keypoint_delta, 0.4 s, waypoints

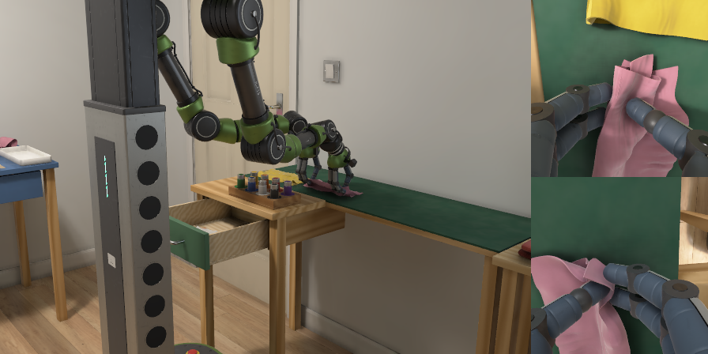R 262 526 1939, 9 99 7, -78 11 -61, 0, tips 0 -16 142, 12 -4 142, -12 -3 144. L 164 525 2084, 4 100 2, 75 -4 66, 12, tips 0 15 144, 12 -14 146, -12 -15 146. Base. Camera 1337, 0 24 97, 100 0 0

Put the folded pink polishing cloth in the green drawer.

R502500501496500499496500499t500523488i500485491m500482489 L499496499511499509492501493t500507502i500494501m500495501 B500500500
